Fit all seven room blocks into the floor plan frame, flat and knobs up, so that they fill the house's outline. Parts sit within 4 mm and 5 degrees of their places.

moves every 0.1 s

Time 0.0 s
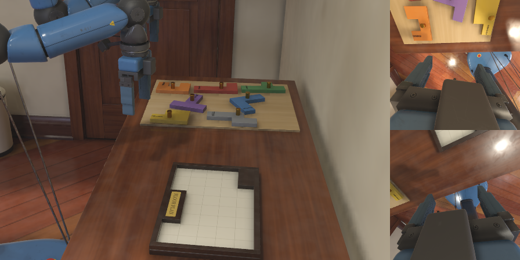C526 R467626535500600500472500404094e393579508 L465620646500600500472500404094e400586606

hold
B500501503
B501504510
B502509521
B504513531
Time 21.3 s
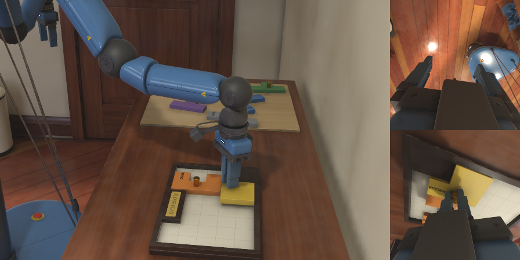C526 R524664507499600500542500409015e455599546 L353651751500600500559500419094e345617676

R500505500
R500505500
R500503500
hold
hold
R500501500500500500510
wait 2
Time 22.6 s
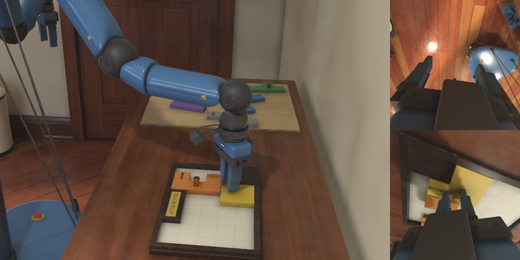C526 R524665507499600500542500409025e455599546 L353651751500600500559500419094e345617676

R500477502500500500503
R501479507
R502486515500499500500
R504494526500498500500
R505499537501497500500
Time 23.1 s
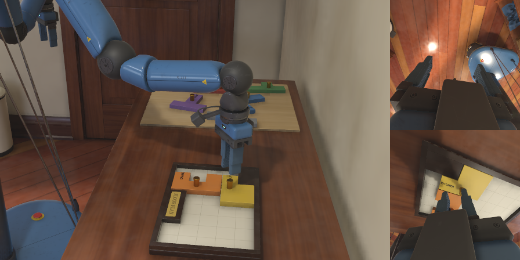C526 R525657514500600500543500410028e454601549 L353651751500600500559500419094e345617676

R506500545501497500500
R506500549500497500500
R506500550500496500500
R506500550500496500500
R507500550500496500500
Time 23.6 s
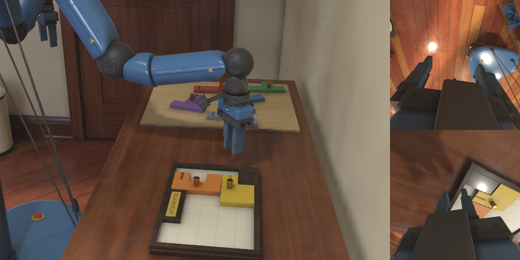C526 R528657540500600500549500413028e451605561 L353651751500600500559500419094e345617676

R506500550500496500500
R506500550501496500500
R507499550501496500500
R507499550500496500500
R507500550500496500500
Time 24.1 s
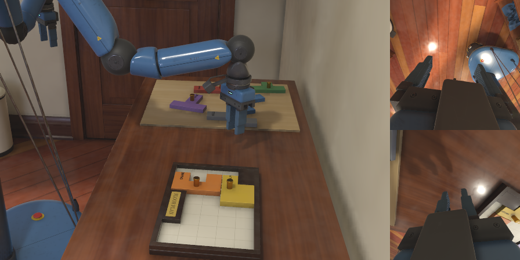C526 R532657568499600499556500417028e452606571 L353651751500600500559500419094e345617675

R507500550501496500500
R506500550501496500500
R506500550500497500500
R506499550500497499500
R506499550501496499500
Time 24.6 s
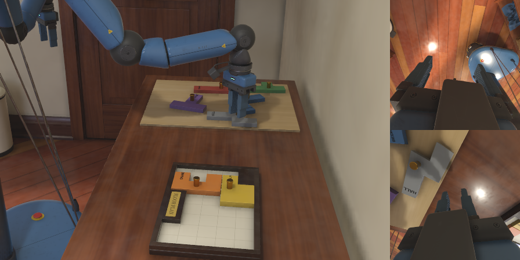C526 R535657596500600499561500421028e456603582 L353651751500600500559500419094e345617675

R506499548501496500500
R506500543500497500500
R505501535500497500500
R503503523
R501504513
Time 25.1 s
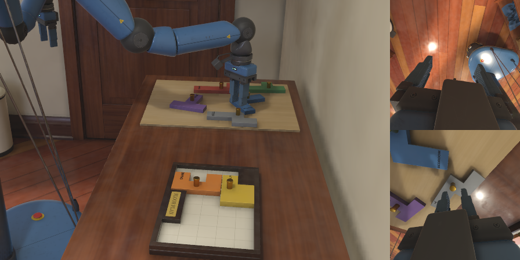C526 R537658617500600499566500425028e462597592 L353651751500600500559500419094e345617675

hold
hold
hold
R500500500
R501503500
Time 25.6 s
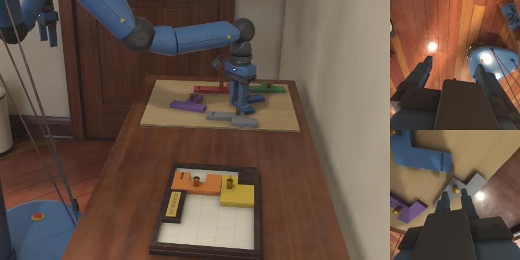C526 R537658618500600500566500425028e462596592 L353651751500600500559500419094e345617675

R501511500
R500517499
R500518499
R500515500501500500472
R500509500
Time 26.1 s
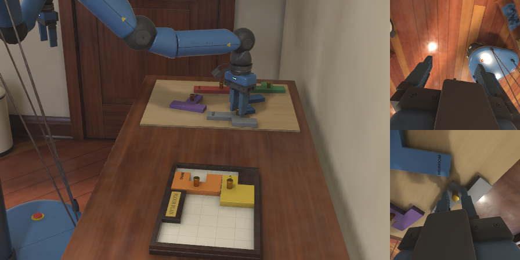C526 R538666618499600500566501425028e463595593 L353651751500600500559500419094e345617676

R500504500
hold
hold
hold
hold
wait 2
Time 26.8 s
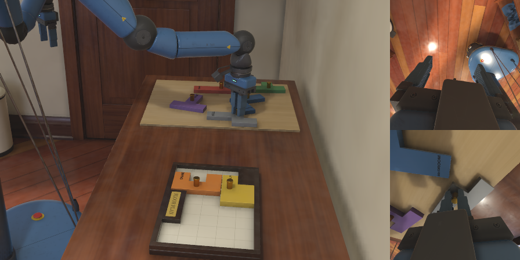C526 R538667618500600501566501425015e463595592 L353651751500600500559500419094e345617676

R500489500
R500478499
R499473494499503500500
R497475488499508500500
R495481477500516500500
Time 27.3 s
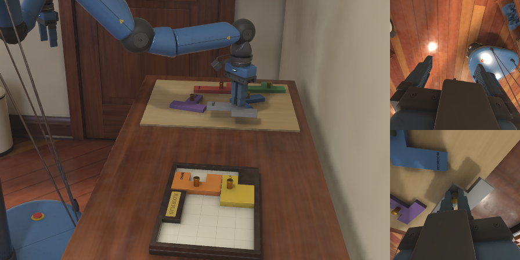C526 R537657616500600500561500421015e461597591 L353651751500600500559500419094e345617676

R493489466500523500500
R491495458500529500500
R490498454500533500500
R490500452500534500500
R490500451500534500500
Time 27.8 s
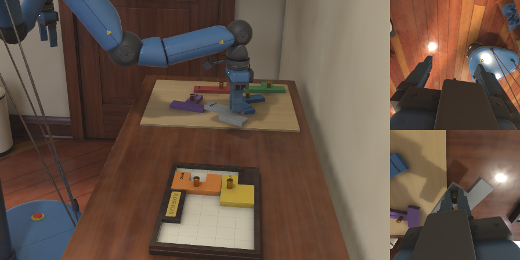C526 R533654593500600500510500401015e454604580 L353651751500600500559500419094e345617676

R490500451500534500500
R490500451500534501500
R490499451500534501500
R490499451499534500500
R489500452499535500500
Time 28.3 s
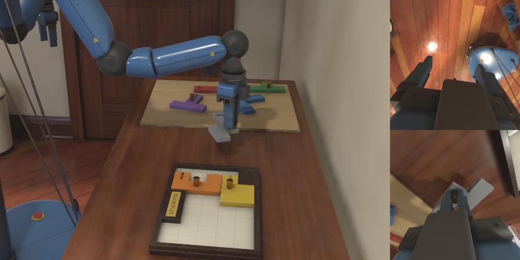C526 R528654566500600500447501415015e448608570 L353651751500600500559500419094e345617676

R489500452500535500500
R490500451500534500500
R490499451500534500500
R490499451499534500500
R490499451499534500500
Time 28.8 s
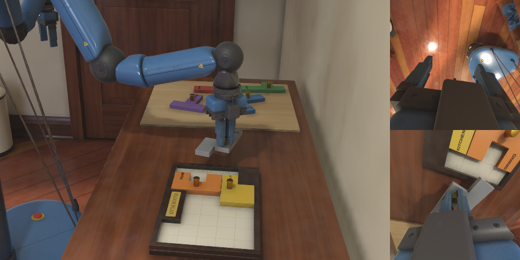C526 R522654539501600500406501466015e446608561 L353651751500600500559500419094e345617676

R490499451500534500500
R490500452500534500500
R490500451500534500500
R490499451500534500500
R490499451499534500500
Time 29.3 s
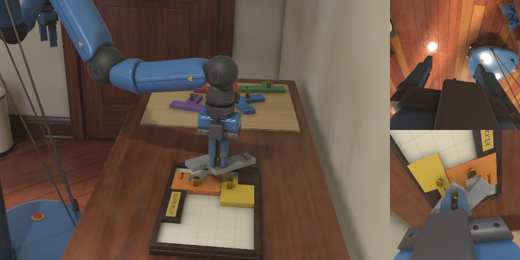C526 R517654511501600501405500531015e447605550 L353651751500600500559500419094e345617676

R490499452499534500500
R491501457500531500500
R492503464500526500500
R494508474499518500500
R497512484499511500500
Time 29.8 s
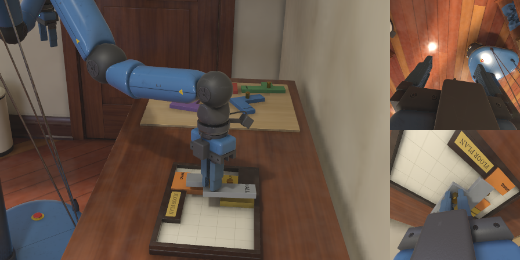C526 R512656490500600500434500575015e449600539 L353651751500600500559500419094e345617676

R498514494500505500500
R500512499
R500507500
hold
hold
hold
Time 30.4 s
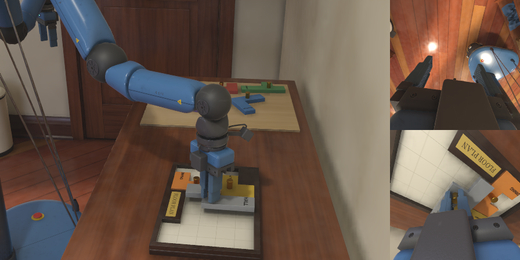C526 R512662488500600500437500578015e450599538 L353651751500600500559500419094e345617676

R500500500
R499502499499500500500
R499503499
R500504500
R500505500
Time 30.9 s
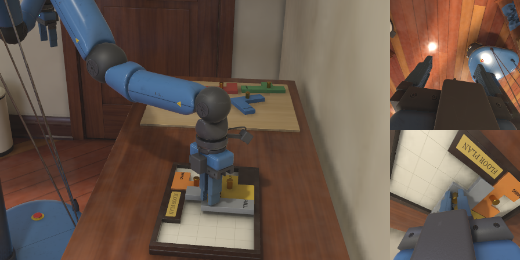C526 R512663488500600499437501578015e449600538 L353651751500600500559500419094e345617676

R500505501
R501504501
R501505501
R500504500
hold
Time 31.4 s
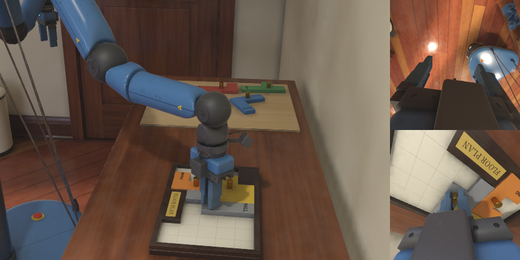C526 R512666488500600499437501578015e450599538 L353651751500600500559500419094e345617676

hold
R500501500500500500510
hold
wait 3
R500500500
R499496500
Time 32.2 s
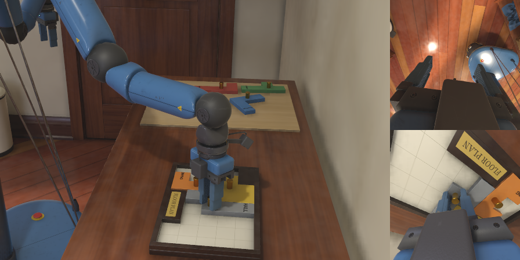C526 R512666488500600499437501578025e450599538 L353651751500600500559500419094e345617676

R499485500
R500477502500499500503
R500479508500497500500
R499485517500494500500
R498493530500489500500
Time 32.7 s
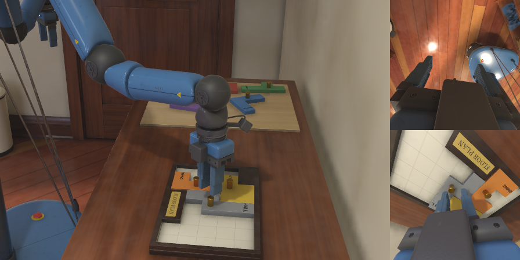C526 R512657492500600499433501575028e448602541 L353651751500600500559500419094e345617675

R497498543501484500500
R497500553501480500500
R497500558500477500500
R496500560500477500500
R496500560501477501500
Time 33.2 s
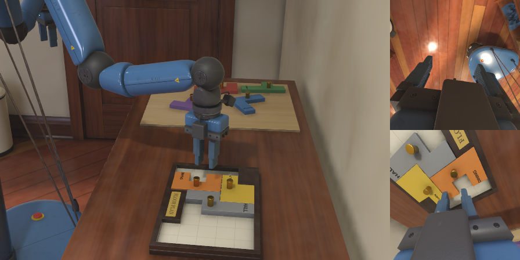C526 R510657520501600499410502544028e439611557 L353651751500600500559500419094e345617675

R496501560501477501500
R496501559501477500500
R497500559501477500500
R497500560500477500500
R497500560500477500500
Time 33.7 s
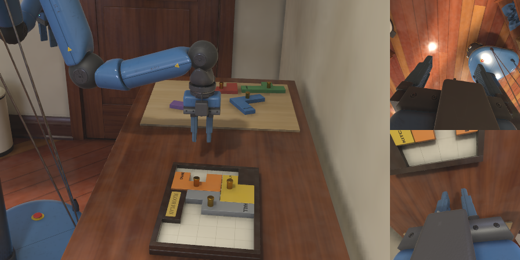C526 R507657553501600499400501501028e430615568 L353651751500600500559500419094e345617675

R496500560501477501500
R496500560501478501500
R497500560501477500500
R497500560501477500500
R497500560501477500500
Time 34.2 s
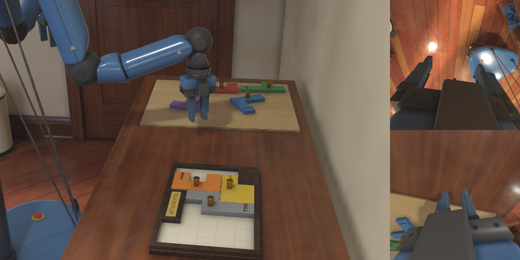C526 R505657587501600500409500459028e427616576 L353651751500600500559500419094e345617675

R497500560501477500500
R497500560500477500500
R498500560500477500500
R498500560501477501500
R497500561501477501500
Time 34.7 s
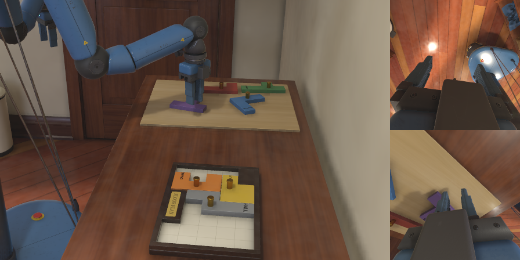C526 R502657619500600499436500423028e432614585 L353651751500600500559500419094e345617675

R497500559501478500500
R498499553501481500500
R498500543501484500500
R499503530501489500500
R499505517500493500500
